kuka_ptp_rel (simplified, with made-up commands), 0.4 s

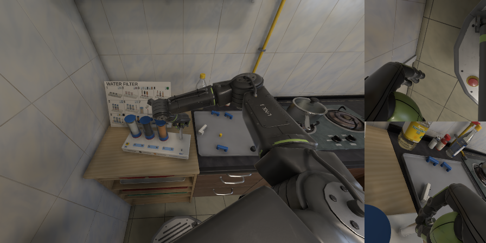R joints 93 31 -108 99 65 -102 139, 499 -207 966, 0 -1 -100, 34 -94 1, 3, tips 16 39 123, 23 50 123, 8 64 126, -10 41 57, -22 42 51. L joints 24 28 -123 58 59 -36 103, 28 257 493, -76 -24 -61, -39 -59 71, 96, tips 15 12 123, 21 -106 124, 4 -106 125, -13 -107 122, -28 -104 102. Torso joints 479. Base. Head -25 45. Camera 97 -35 1450, 64 -30 -71, -42 -91 0

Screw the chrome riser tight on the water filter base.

R: PTP_REL {A1 3.19, A2 5.42, A3 -3.26, A4 8.20, A5 -6.67, A6 9.59, A7 -14.15}
R: GRIP(8.0)
R: SET_thumb({thumb_x -1.6, thumb_y -25.2, thumb_z 9.7})
R: SET_index({index_x 1.0, index_y 6.3, index_z 1.4})
R: SET_middle({middle_x 2.3, middle_y 23.9, middle_z 9.4})
R: SET_ring({ring_x 0.3, ring_y 0.0, ring_z 0.9})
L: PTP_REL {A1 0.47, A2 0.62, A3 -0.12, A4 1.48, A5 -0.83, A6 -0.48, A7 0.98}
SET_torso({t1 -3.5})
